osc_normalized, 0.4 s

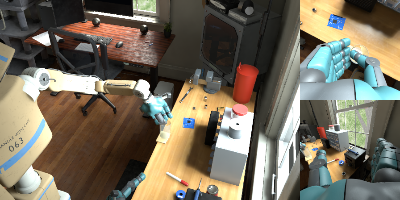R 666 -50 259, 71 70 -7, 70 -72 -6, 156, tips 0 -96 181, 43 93 184, 14 93 184, -14 93 184, -43 93 184. L 541 529 126, 40 23 -89, 47 -88 -2, 0, tips 0 11 180, 43 -9 183, 14 -9 183, -14 -9 183, -43 -9 183. Camera 906 -702 1306, -26 73 -63, 94 34 -1

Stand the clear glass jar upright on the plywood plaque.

[0.000, 0.000, 0.000, 0.000, 0.000, 0.000, -1.00, 0.000, 0.000, 0.000, 0.000, 0.000, 0.000, 0.000, 0.000, 0.000, 0.000, 0.000, 0.000, 0.000, 0.000, 0.000, -0.055, 0.021, -0.115, 0.017, 0.002, 0.004, 1.00, 0.000, 0.000, 0.000, 0.000, 0.000, 0.000, 0.000, 0.000, 0.000, 0.000, 0.000, 0.000, 0.000, 0.000, 0.000]
